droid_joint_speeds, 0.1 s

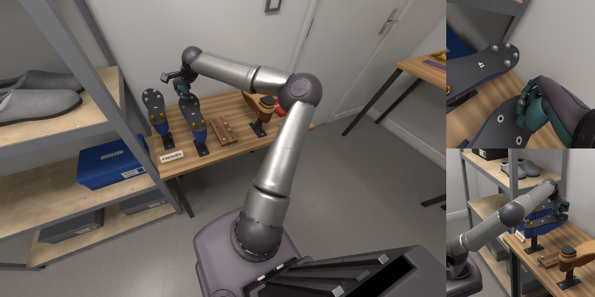R joints 44 50 78 79 -59 53 17, 660 30 169, -1 -1 -100, 96 28 -1, 5, tips 18 33 106, 19 61 108, 6 44 70, -10 41 62, -21 39 56. Torso joints 508. Base. Camera 11 122 626, 56 -25 -79, -40 -91 0

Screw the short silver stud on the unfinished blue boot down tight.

[-0.92, -0.35, -0.90, -0.17, -0.34, 0.80, 2.29, 1.00, 0.000, 0.000, 0.000, 0.000, 0.000, 0.000, 0.000, 0.000, -0.016, 0.000, 0.000, -0.014, 0.000, 0.000, 0.000, 0.001, 0.000, 0.000, 0.00]
